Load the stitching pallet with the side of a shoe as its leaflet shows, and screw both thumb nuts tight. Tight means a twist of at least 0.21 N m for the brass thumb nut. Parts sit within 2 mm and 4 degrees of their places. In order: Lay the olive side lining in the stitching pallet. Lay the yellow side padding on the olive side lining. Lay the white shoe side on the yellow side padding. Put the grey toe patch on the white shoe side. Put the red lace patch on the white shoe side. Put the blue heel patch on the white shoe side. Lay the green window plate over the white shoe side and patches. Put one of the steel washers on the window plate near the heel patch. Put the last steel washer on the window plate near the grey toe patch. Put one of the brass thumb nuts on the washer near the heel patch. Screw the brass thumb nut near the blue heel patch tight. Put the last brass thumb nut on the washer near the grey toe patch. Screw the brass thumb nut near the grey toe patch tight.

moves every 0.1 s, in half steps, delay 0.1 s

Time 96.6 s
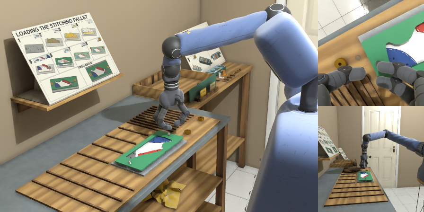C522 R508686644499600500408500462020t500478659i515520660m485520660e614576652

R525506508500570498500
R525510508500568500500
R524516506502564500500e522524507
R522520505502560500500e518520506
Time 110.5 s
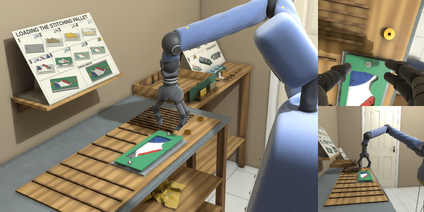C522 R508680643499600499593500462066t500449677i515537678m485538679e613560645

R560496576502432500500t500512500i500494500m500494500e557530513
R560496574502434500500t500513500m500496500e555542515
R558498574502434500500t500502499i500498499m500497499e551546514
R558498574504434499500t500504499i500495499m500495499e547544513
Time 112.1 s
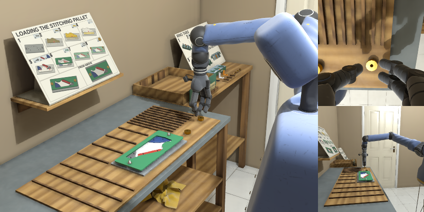C522 R542686687500600500558500581032t500472676i515526678m485527678e643582651

R507528494
R503522497
R499514496
R499510496t500504500i500496500m500495500
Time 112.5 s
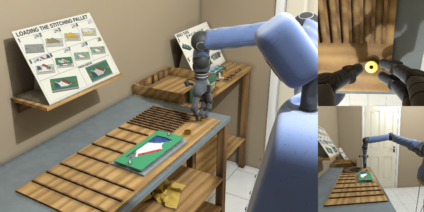C522 R543692686500600500558500581032t500472676i515526678m485527678e644585651

R501506498t500505500i500495500
R501502498i500495500m500494500
Rt500505500i500495500m500494500
Rt500499500i500495500m500494500
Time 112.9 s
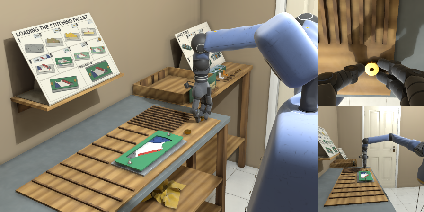C522 R543694686500600500558500581024t500476676i515522678m485522678e644586652

Rt500501500i500499500m500499500
Rt500505498i500497498m500496498
Rt500511496i500495497m500494497
Rt500513495i500492497m500491496
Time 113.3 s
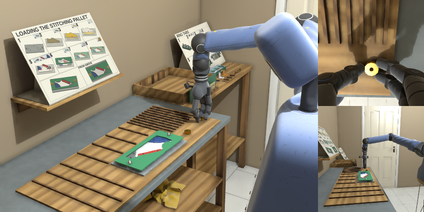C522 R543694686500600500558500581021t500476677i515520678m485520679e644586652

R501494498
R501480498t500510497
R499464496500496500500t500506498i500494498m500495498
R492446485500490500500
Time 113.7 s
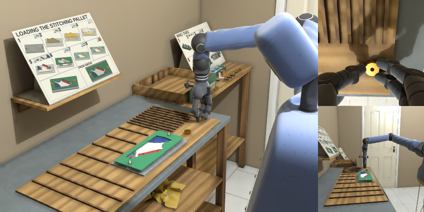C522 R543693686500600500558500581018t500479676i515520678m485518678e644586652

R481436474500484500500m500495499
R463456450500480500500e470466495
R444482425500478498500t500508497m500494498
R437494415500478498500t500509497i500493498m500493497
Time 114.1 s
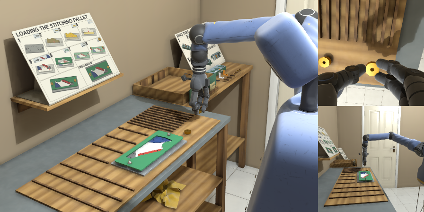C522 R538682680500600500549500587019t500478676i515520678m485519678e642580650

R439496414500478500500t500510496i500492497m500492497
R439496414499476502500t500510497e448476499
R439498414499478502500e444474498
R438496417499478502500i500492498e442480498
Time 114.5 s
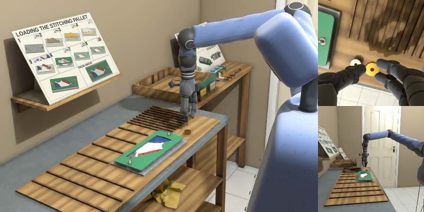C522 R525682662501600500533499594018t500478676i515520677m485518678e630573650

R441498420498478500500e442482498
R449502430498482500500e448486497
R461504444499484502500e460492498
R474504461499488502500
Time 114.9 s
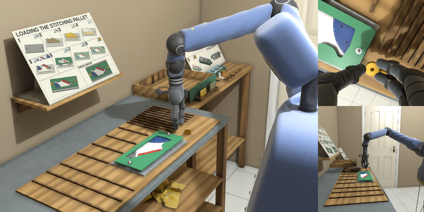C522 R512683645501600501518499598018t500478676i515520678m485518678e617567648

R483502475499494502500
R493500487t500508497i500493498m500494498
R499498496500498500500t500507498i500495498m500495499
hold
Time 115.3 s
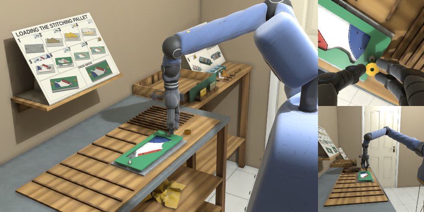C522 R508684639500600500512500599018t500478676i515520678m485519678e612567648

hold
R489498499500482500500i500494498
R481502499500466500500
R483504498500470500500m500494498
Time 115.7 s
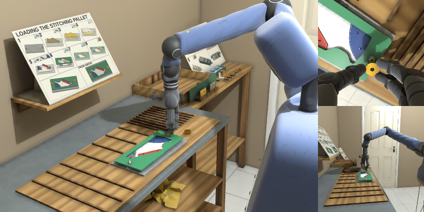C522 R507684639500600500505500600019t500478676i515520678m485519678e611566648

R491506498500482500500t500508497i500493498m500493498
R498506499t500507497i500494498m500494498
R501506498500498502500m500495498
R501502498t500507498
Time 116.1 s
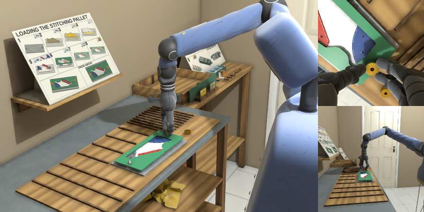C522 R505686639501600500490500600018t500478676i515520678m485519678e608566648

hold
Rt500509497i500493498m500495498
Rt500508497i500494498
R501498498500508500500t500510496i500493497
R500498498500542500500t500511496i500492497m500494498e497506503
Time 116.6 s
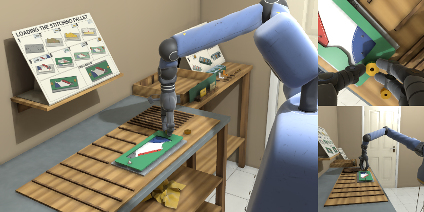C522 R504687639500600500490500599018t500478676i515520678m485518677e608567648

R500496498500576500500
R500496498500592500500
R498496499500596500500e498518507
R498496499500596500500
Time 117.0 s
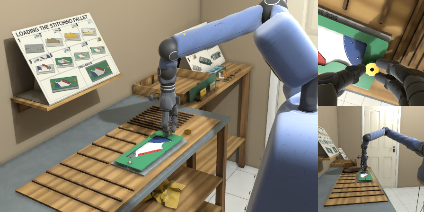C522 R504687639500600500537500593018t500478676i515519677m485518677e609569649

R498496499500596500500
R500496500500596500500e497514505
R500496500500596500500
R500496500500596500500
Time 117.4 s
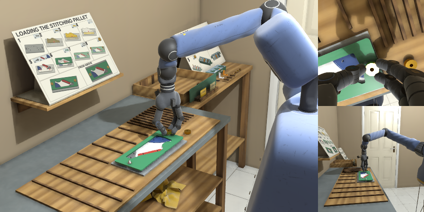C522 R504687639500600499590501543018t500478676i515519677m485518677e609572650

R500496502500594498500e500514506
R500496502500594498500
R500496500502596500500
R502496501502596500500e501514506
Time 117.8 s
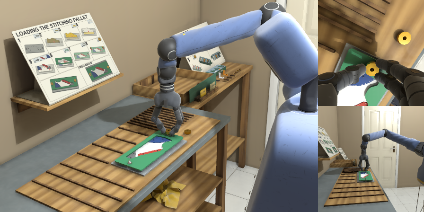C522 R503687640500600499596500472017t500479676i515519677m485518678e609575652

R502496501500594500500
R502496500500594500500e501512504
R502498500500596498500i500493498m500491497
R502496500500596498500
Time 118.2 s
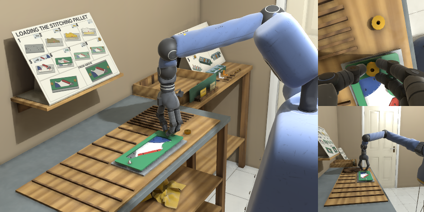C522 R504687640499600500553500415017t500479676i515519677m485519678e610577653

R502496500500596500500e501512504
R504498499502594500500
R504496499502594500500
R504496499500596500500e501514504
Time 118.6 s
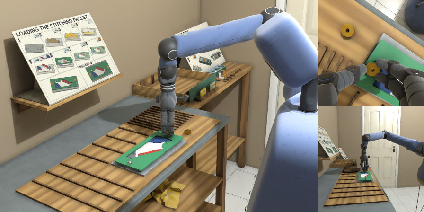C522 R504687641500600500482500402017t500480676i515519677m485519678e610580654

R503498497500594500500
R503496497500592500500t500508497m500491497e500508502
R501496498500592500500
R501498498500590500500
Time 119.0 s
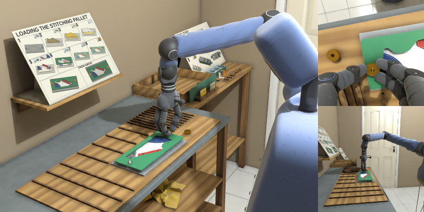C522 R505687640500600500421500439017t500480676i515520678m485520678e611582654

R501498498500590498500e499512504
R501496498500592498500
R501496498500592500500e499510502
R501498498500592500500t500506498i500494498m500493498
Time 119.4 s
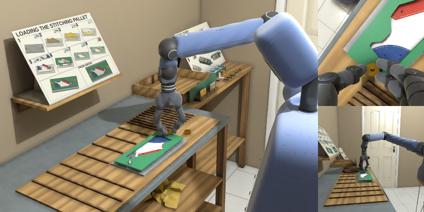C522 R505687640500600500400500504017t500480676i515520678m485519678e611584655

R501498498502592500500t500502499i500498499m500498499e499510502
R501498498501592498500t500499500i500501500m500501500
R501498498500574498500t500498500i500502500m500502500
R501498498500538500500t500497500i500503500m500503500
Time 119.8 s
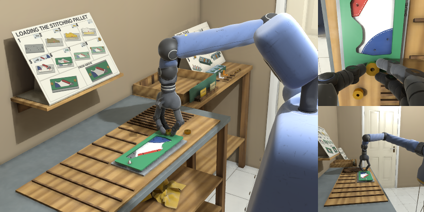C522 R505687639500600500426500568019t500478676i515520678m485520678e610586656

Rt500496500i500504500m500505500
hold
Rt500499500i500503500
R500496498500482500500i500501500e502496500
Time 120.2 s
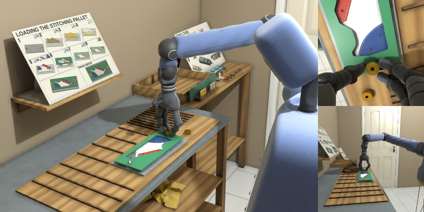C522 R505687639500600500439500579027t500474676i515525678m485524678e610587656

R500496498500444500500t500499500m500501500
R500494498500418500500m500501500e500492498
R500496498500408500500t500498500m500501500
R500496500500408502500i500501500m500501500e501494498
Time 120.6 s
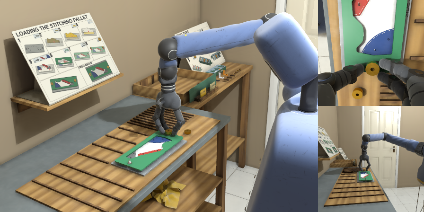C522 R505687640500600500415500552030t500474676i515526678m485525678e610585655

R502498500500408500500
R501496498500408500500
R500498498500408500500e502496500
R500498500500408500500
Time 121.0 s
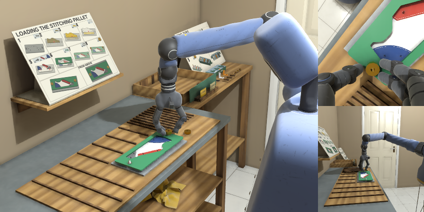C522 R505687640500600500401500483032t500472676i515527678m485526678e610584655

R500496500500408500500e500492498
R500496498500408502500
R498496499500408502500e501494498
R498496499500408500500
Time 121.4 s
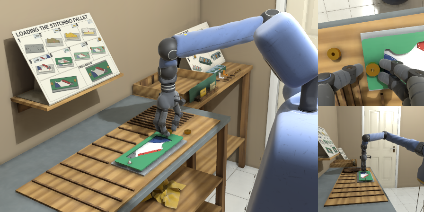C522 R505687640500600500436500423032t500472676i515527678m485526678e611582654

R498496499500408500500
R500498498502408500500e495492497
R500498498502408501500
R499496496500408502500e499492496
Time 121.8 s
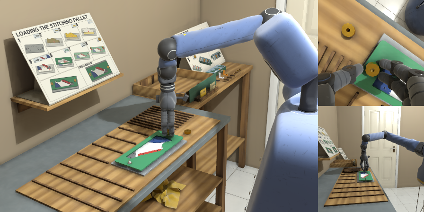C522 R504687641500600500502500400032t500472676i515527678m485526678e609579653

R499496496500408500500
R499496496500408500500e497490497
R499496496500408500500
R499496496500408500500
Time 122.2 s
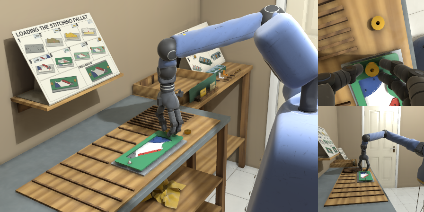C522 R504687640500600500567500426032t500472676i515527678m485526678e609577652

R499498496500404500500e497490497
R501498496500404502500
R500494494500404502500e501490496
R501496496500404500500
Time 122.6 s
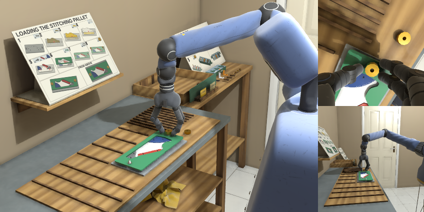C522 R503687640500600500599500489032t500472676i515527678m485526678e608574651

R499496496500404500500e497490497
R501498496500404500500
R503496495500404502500e501490496
R503496497500406502500t500503500i500496500m500496500
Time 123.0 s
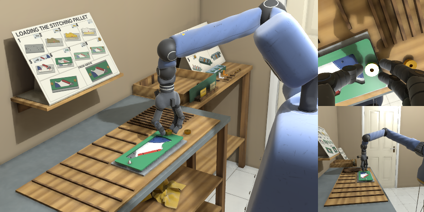C522 R504687639500600500581500559032t500472676i515527678m485526678e608571650

R503496497500404500500i500495500m500495500e499490494
R501498496500404500500t500504500
R501496498500422500500t500504501i500495500m500495500
R501496498500446500500i500495500m500496500e500492498
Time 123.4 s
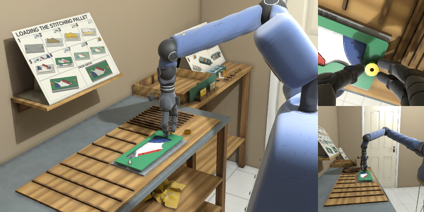C522 R504687639500600500520500598025t500475676i515523678m485522678e608568649

R501496498500482500500t500501500
R501498498500518500500t500503498i500499499m500499499
R500498498500552500500t500507497i500496498m500495498
R500498498500578500500t500509497i500495498m500494498e501516506
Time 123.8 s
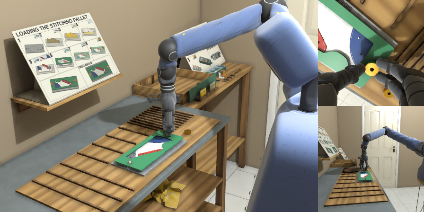C522 R504687639500600500504500600020t500477677i515519678m485520678e608567648

R500496498500592500500t500510497i500494498m500494498
R500496498500594500500i500494498m500494498
R498496500500592500500t500511497i500492498m500493498e500516508
R498496500502592500500
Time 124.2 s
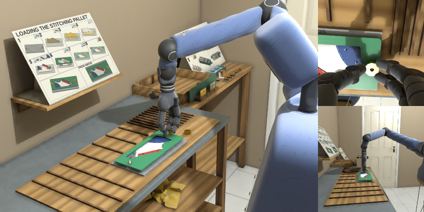C522 R504687639500600499564500577017t500479676i515519677m485518677e608571650

R500496500502592500500t500511496
R500496500500592500500t500509497i500493498e501516506
R500498500500592500500i500494498m500494498
R500496500500592500500t500508497i500495498m500495498e499512504
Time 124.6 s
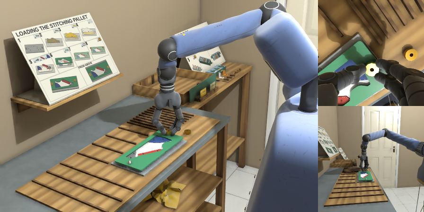C522 R504687640500600500599500517017t500479676i515519678m485518678e609573651

R502496501500594500500t500507497
R502498501500594498500
R502498501500594498500e500516506
R502496500502592500500
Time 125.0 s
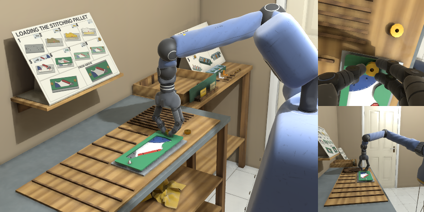C522 R504687640500600500586500448017t500479676i515519678m485519678e609576652

R504496499502592500500t500508497i500493498m500493498e503514505
R504496499500592500500
R504496499500592500500t500509497m500492498e503514505
R504498499500592500500
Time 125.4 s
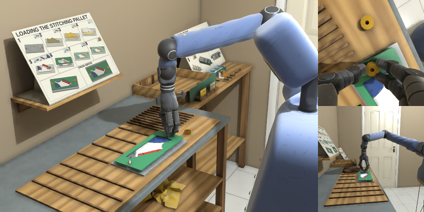C522 R504687640500600500531500405017t500479676i515519678m485519678e610579653

R503496497500592500500e501512504
R503496497500592498500
R503498497500594498500t500507498m500493498
R503498497500594500500e503512503
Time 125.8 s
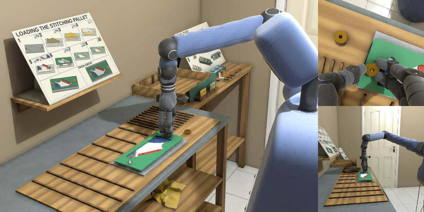C522 R504687640500600500461500408017t500479676i515519678m485519678e610581654

R503496495502592500500t500506498
R503496495502592500500i500494498m500494498
R503498495500592500500e501512504
R501498496500592500500t500505498
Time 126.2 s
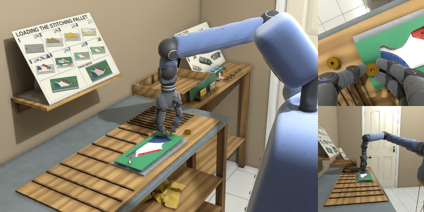C522 R505687640500600500410500456017t500479676i515519678m485519678e611583655

R501498496500592500500e499510502
R501498496500594500500m500495498
R501496496500592500500t500504498i500496498e497512503
R501498496500594500500t500502499i500498499m500498499
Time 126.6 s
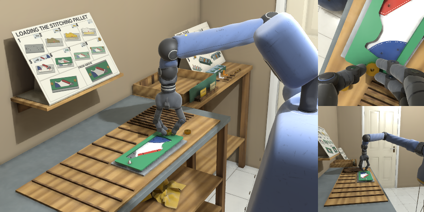C522 R505687640500600500403500525018t500479676i515519678m485519678e611585655

R501498496500594500500t500499500i500501500m500501500e499510502
R501496498500570500500t500498500i500502500m500502500
R500496498500532500500t500497500i500503500m500503500
Rt500496500i500504500m500504500
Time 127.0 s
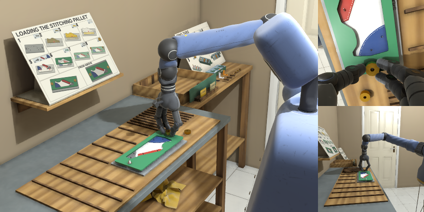C522 R505687639500600500438500579021t500478676i515521678m485520678e610586656

Rt500496500i500505500m500505500
R501496498500500500500m500504500
R501496498500478500500t500498500
R500496498500440500500e502496500
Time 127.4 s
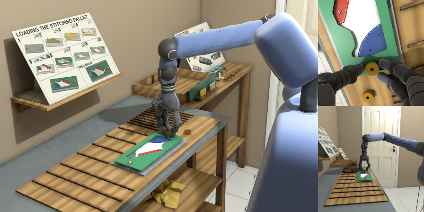C522 R505687639500600500441500581030t500473676i515526678m485525678e610586656

R500496498500416500500
R501496498500408500500e502496500
R502498500500408500500
R502498500500408500500e502498500
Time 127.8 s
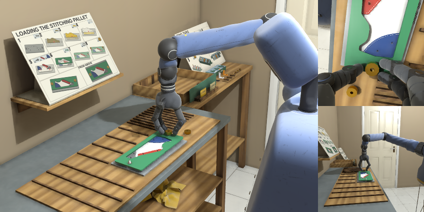C522 R505687640500600500407500537032t500472676i515527678m485526678e610585655

R500498500500408500500
R500496498500408500500e501492498
R500496498500408500500
R500496498500406502500e501492498
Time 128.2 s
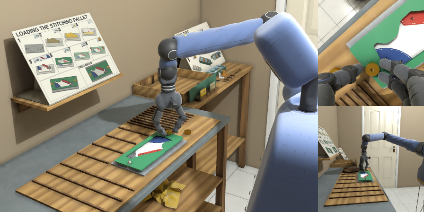C522 R505687640500600500406500467032t500472676i515527678m485526678e610583655

R500498500500406502500
R500496500500408500500
R498496499500408500500e495492497
R497496497500408500500
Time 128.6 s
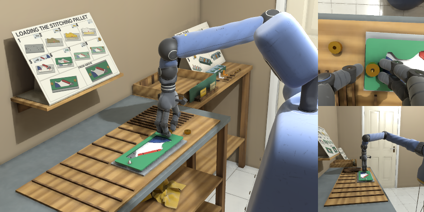C522 R505687640500600500451500413032t500472676i515527678m485526678e610582654

R499496496502408501500e497492497
R500498498502408501500
R500496498500408500500e497494497
R500496498500408500500
